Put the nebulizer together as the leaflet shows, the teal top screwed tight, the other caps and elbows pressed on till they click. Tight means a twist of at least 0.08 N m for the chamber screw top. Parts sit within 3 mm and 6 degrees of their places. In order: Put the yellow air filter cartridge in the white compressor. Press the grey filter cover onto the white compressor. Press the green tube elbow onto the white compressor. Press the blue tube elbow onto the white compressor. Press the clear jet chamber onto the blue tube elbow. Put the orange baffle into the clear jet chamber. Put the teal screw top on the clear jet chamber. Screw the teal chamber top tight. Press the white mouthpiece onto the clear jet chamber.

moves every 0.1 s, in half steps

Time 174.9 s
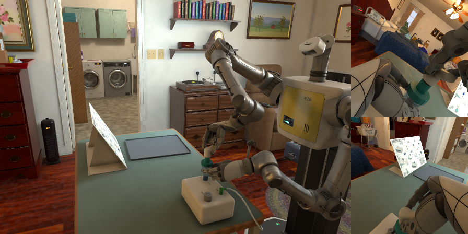C518 R537609481464588470435500576011t515531634i519567636m507549568r489547560e552517541 L537630479430534562566499575020t514475634i516426635m507452567r489453560e663662467

R501506503499500497500t512528489 Lt501478494
R502502501t512528489 Lt501478494
R503500499t512528490 Lt501477494
Rt512528490 Lt501478494
Rt512528490 Lt501478494
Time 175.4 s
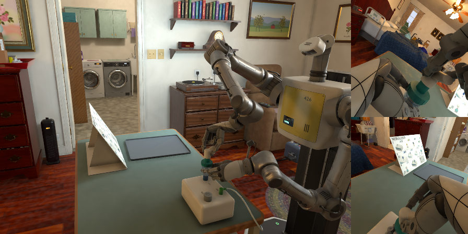C518 R537611481466589469435501576011t515531634i519567636m507549568r489547560e552518541 L537630479430534562566499575020t514475634i516426635m507452567r489453560e663662467

R503500502t512528490 Lt501478494
R502500504t512528490 Lt501478494
Rt513528489 Lt500478494
R501498503t513528489 Lt500478494
R499500502t513528489 Lt500478494
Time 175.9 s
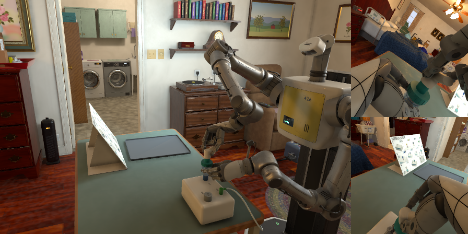C518 R537611481466589469435501576011t515531633i519567636m507549568r489547560e552518541 L537630479430534562566499575020t514476634i516426635m507452567r489453560e663662467

R500500500t513528489 Lt500478494
R501500498t513528490 Lt500478494
R503502499t513528490 Lt500478494
R503504502t513528490 Lt500478494
Rt514528490 Lt500478494
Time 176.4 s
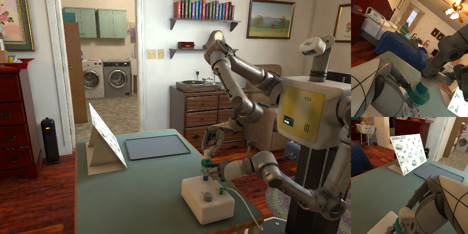C518 R537611481466589469435501576011t515531633i519567636m507549568r489547560e551518541 L537630479430534562566499575020t514475634i516426635m507452567r489453560e663662467

Rt514528490 Lt500478494
Rt514528490 Lt500478494
Rt514528490 Lt500478494
Rt514528490 Lt500478494
R502504501t514528490 Lt500478494
R499508502501498498500t514528490 Lt500478494
R499510502t514528490 Lt500478494
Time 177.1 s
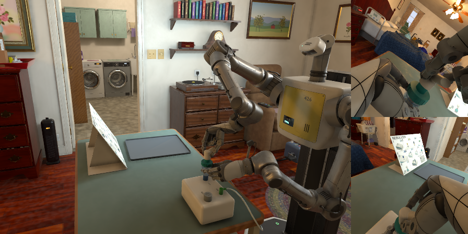C518 R537612481466589469434501575011t515531633i519567636m507549568r489547560e551519541 L537630479430534562566499575020t514475634i516426635m507452567r489453560e663662467

R501512503t514528490 Lt500478494
R502512501t514528490 Lt500478494
R502514501t514528490 Lt500478494
R501518503t514528490 Lt500478494
R501520503t514528490 Lt500478494
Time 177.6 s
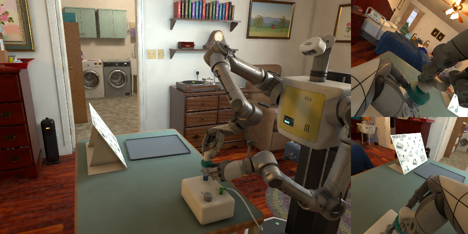C518 R537615481466589469434501575011t515531633i520567636m507549568r489547560e551520540 L537630479430534562566499575020t514475634i516426635m507452567r489453560e662662467

Rt514528490 Lt500478494
Rt514528490 Lt500478494
Rt514528490 Lt500478494
Rt514528490 Lt500478494
Rt513527490i502472488 Lt499478494
R500508500t512523493i501476491 Lt499478494
R500504500t510519495i500480493 Lt499478494
R502502501t509517496i501482494 Lt499478494
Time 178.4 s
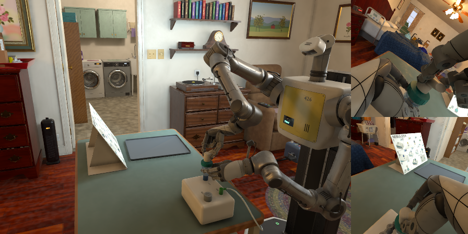C518 R537614481466589469434501575011t515530634i517567636m507549568r489547560e551520540 L537630479430534562566499575020t514475634i516426635m507452567r489453560e662662467

R502500501t508515496i502485495 Lt499478494
Rt508515497i502486496 Lt499478494
Rt507514497i501487496 Lt499478494
Rt507514497 Lt499478494
Rt507513497 Lt499478494i504524492
Rt507513497i502488497 Lt499478494
R503502502500508500500t507513497 Lt499478494
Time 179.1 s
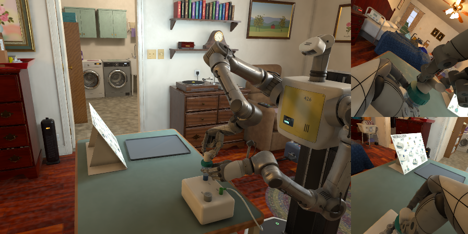C518 R537614481466589470435501576012t515530634i517567636m507549568r489547560e551520540 L537630479430534563566499575020t514476634i517426635m507452567r489453560e663662467

R504502501500516500500t506512497 Lt499478494
R504502498500522500500t506512497 Lt499478494
R503502499500522500500t506512497 Lt499478494
R503502499500516500500t506512497 Lt499478494
Rt506512497 Lt499478494
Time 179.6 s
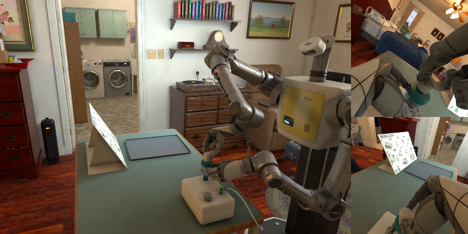C518 R537614481461589476447500585012t515530634i517567636m507549568r489547560e552522536 L537630479430534563566499575020t514476634i517426635m507452567r489453560e662662467

Rt506512497i501488496 Lt499478494
Rt506512497 Lt499478494
Rt506512497 Lt499480495i502521494
Rt506512498 Lt500491498i501510498
Rt506512498 Lt500501500i501500500e498498482
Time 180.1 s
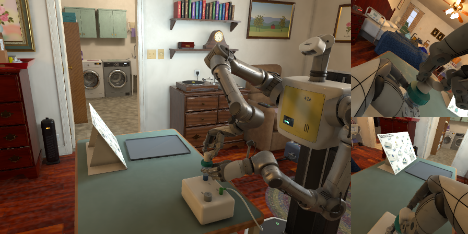C518 R537614481461589476447500585012t515530634i517567636m507549568r489547560e552522536 L537630479430534563566499575021t514476634i517426636m507452567r489453560e662662467

Rt506512498 Li501500500
Rt506512497 Li500499500
Rt506512497 Lt500501500
Rt506512497 Lt500501500i500499500
Rt506512497 Lt499505500i500494500m500501502r500501502
Rt506512497 Lt499508500i500489499m500501506r500502505
